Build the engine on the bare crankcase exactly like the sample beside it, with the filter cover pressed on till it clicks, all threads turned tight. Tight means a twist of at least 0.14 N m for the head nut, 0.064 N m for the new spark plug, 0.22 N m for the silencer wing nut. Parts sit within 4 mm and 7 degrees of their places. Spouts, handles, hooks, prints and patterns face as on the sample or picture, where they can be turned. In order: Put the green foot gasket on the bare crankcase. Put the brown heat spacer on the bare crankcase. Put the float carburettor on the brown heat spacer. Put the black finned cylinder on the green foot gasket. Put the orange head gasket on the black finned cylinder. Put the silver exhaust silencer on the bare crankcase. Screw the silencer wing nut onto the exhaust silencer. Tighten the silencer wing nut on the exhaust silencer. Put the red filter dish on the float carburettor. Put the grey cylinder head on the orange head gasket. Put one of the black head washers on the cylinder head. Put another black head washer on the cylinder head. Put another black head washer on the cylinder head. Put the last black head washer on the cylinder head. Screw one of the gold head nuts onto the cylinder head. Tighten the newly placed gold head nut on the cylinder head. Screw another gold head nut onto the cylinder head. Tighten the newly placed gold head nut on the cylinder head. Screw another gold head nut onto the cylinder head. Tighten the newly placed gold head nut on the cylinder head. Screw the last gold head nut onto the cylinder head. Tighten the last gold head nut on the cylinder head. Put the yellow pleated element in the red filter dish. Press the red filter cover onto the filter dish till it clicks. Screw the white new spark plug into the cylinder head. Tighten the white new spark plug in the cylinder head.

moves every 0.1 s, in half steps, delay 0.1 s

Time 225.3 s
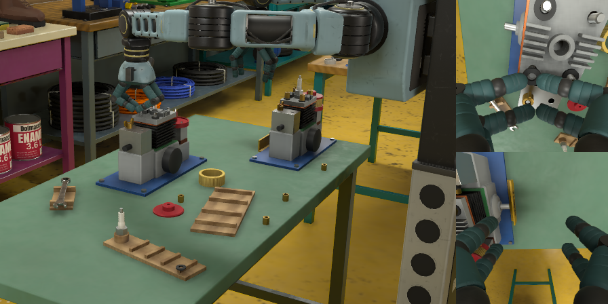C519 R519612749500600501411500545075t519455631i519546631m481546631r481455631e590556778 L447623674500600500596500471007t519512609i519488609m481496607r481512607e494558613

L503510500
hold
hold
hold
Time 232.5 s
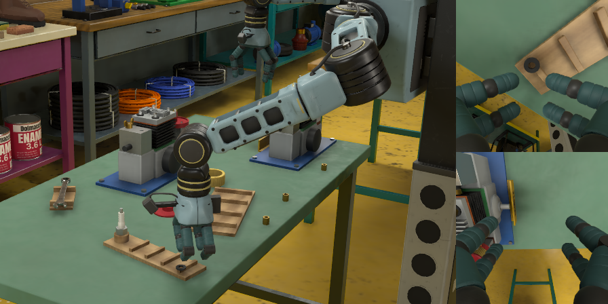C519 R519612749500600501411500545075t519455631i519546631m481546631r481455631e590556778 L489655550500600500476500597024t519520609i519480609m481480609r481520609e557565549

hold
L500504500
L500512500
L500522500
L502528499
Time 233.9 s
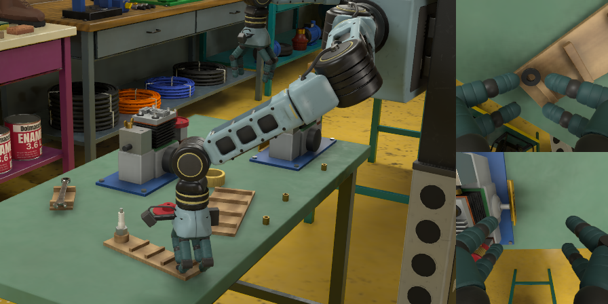C519 R519612749500600501411500545075t519455631i519546631m481546631r481455631e590556778 L488662550500600500476500597020t519518609i519482609m481481609r481518609e553566550

Lt500495500i500505500m500505500r500495500
Lt500495500i500505500m500505500r500495500
Li500505500m500505500r500495500
Lt500501500i500499500m500505500r500495500
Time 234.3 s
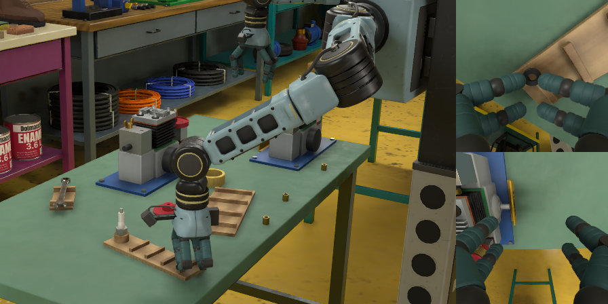C519 R519612749500600501411500545075t519455631i519546631m481546631r481455631e590556778 L488661550500600500476500597009t519512609i519487609m481487609r481512609e553566550

Lm500505500r500495500
Lm500505500r500495500
Lm500505500r500495500
Li500501500m500500499r500500499
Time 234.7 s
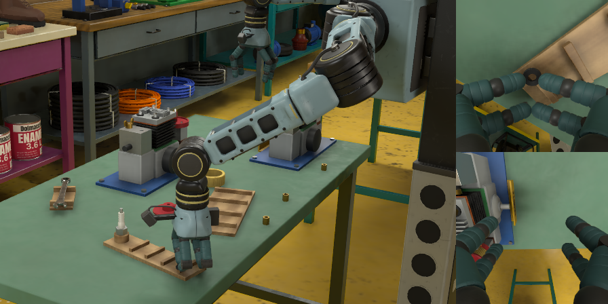C519 R519612749500600501411500545075t519455631i519546631m481546631r481455631e590556778 L488661550500600500476500597012t519514609i519486609m481493609r481507609e553566550

Lt500498499i500504498m500502498r500498498
Lt500497499i500505498m500502497r500498497
L503492500m500503498
L503486500r500497498
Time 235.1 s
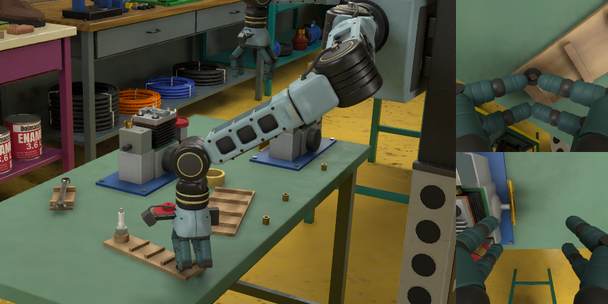C519 R519612749500600501411500545075t519455631i519546631m481546631r481455631e590556778 L488661550500600500476500597008t519513608i519488608m481493608r481506608e553566550

L501472502500498500500t500498499e512500499
L500460507e519498499
L497440527500496500500t500498499e516494498
L494424552500492500500e516490498
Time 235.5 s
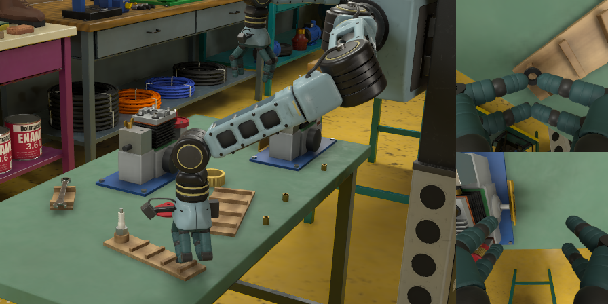C519 R519612749500600501411500545075t519455631i519546631m481546631r481455631e590556778 L488657550500600500475500597008t519512608i519489608m481493608r481506608e555565549

L489418586500488500500e509488498
L484422613500484500500i500503498m500503499e490490500
L483430635500482500500e470496503
L480440644502480499500
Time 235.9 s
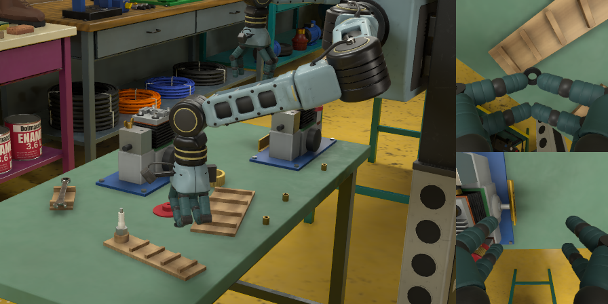C519 R519612749500600501411500545075t519455631i519546631m481546631r481455631e590555778 L486644565499600500469500595007t519512608i519488608m481493608r481506608e557564549

L479450650502480499500
L478456653502480499500
L480462654502478499500
L480464654502478499500
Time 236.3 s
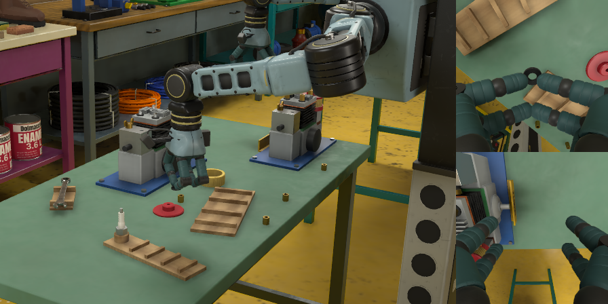C519 R519612749500600501411500545075t519455631i519546631m481546631r481455631e590556778 L482636589500600499458501591007t519512608i519488608m481494608r481506608e548563550

L480466654502478499500
L480464654501480502500
L480464654501480502500
L480466654501478502500
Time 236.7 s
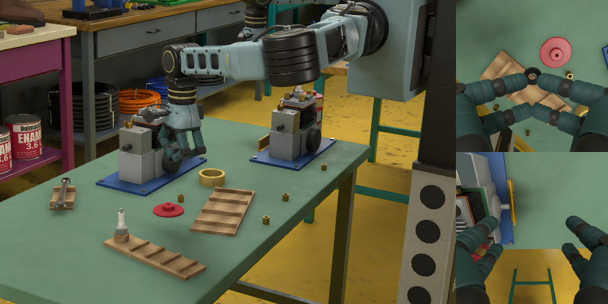C519 R519612749500600501411500545075t519455631i519546631m481546631r481455631e590556778 L478630615500600499447501585007t519512608i519488608m481494608r481506608e530561557

L480466654503478500500
Re498500497 L480466654503478500500e396476602
L480464654503480500500
L478464653501480502500
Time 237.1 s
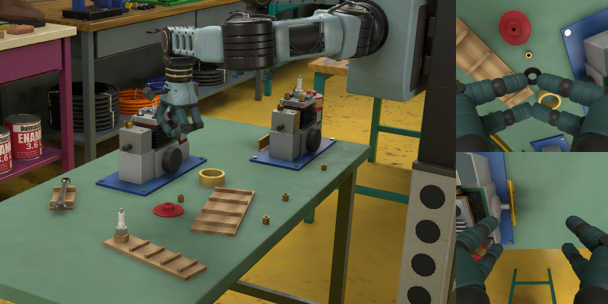C519 R519612749500600501411500545075t519455631i519546631m481546631r481455631e590555778 L475624641500600500437501577007t519512608i519488608m481494608r481506608e511559571

L481464653501478502500
L480466654501478502500
L478470653501478502500
L479476650501480502500
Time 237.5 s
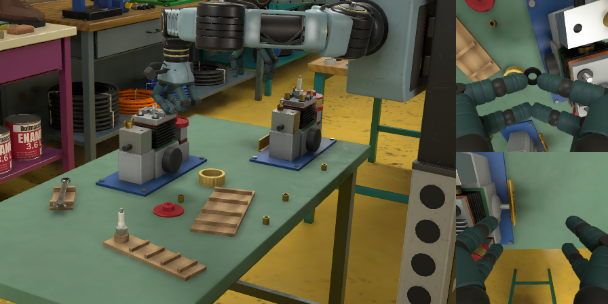C519 R519612749500600501411500545075t519455631i519546631m481546631r481455631e590555778 L471619667500600499428501569007t519512608i519488608m481494608r481506608e498555593

L483492635503482500500
L486508609503484500500
L491524572
L495528536
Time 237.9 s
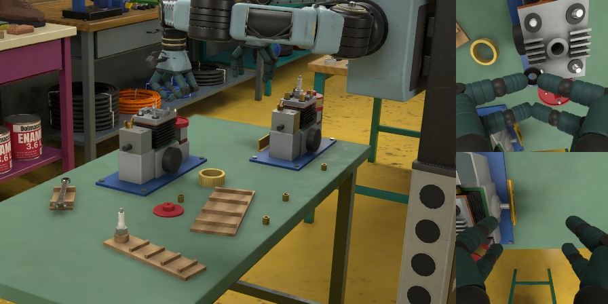C519 R519612750500600501411500545075t519455631i519546631m481546631r481455631e590555778 L469618689501600499421501561007t519512608i519488608m481494608r481506608e494554615

L497524512502498503500
hold
hold
hold
